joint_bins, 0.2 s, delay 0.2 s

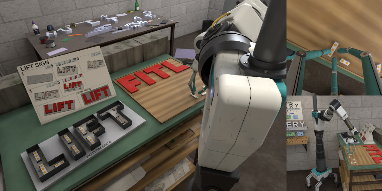R joints 45 131 -102 118 -82 36 -71, 67 -564 902, 0 0 -100, -63 -78 0, 21, tips 0 -17 200, 15 8 200, -15 9 199. Torso joints 434. Base. Camera 98 353 1549, 23 -76 -60, -96 -27 -3

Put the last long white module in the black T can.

128 127 129 128 128 128 129 32 128 128 128 128 128 128 128 128 128 128 128 128 128
